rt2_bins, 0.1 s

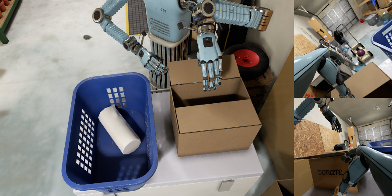R 250 152 224, -51 65 -56, 59 74 32, 108, tips 16 23 126, 25 155 127, 7 155 127, -11 156 122, -28 156 103. L 376 465 443, 0 0 -100, -71 -70 0, 108, tips 16 -23 126, 25 -156 127, 6 -155 127, -11 -156 122, -28 -154 105. Camera 975 764 1155, -42 -45 -79, -65 76 -9

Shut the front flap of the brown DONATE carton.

0 126 130 128 128 128 128 0 128 128 128 128 128 128 128 128 128 128 128 128 128 128 128 128 128 128 128 128 128 0 128 128 128 128 128 128 128 128 128 128 128 128 128 128 128
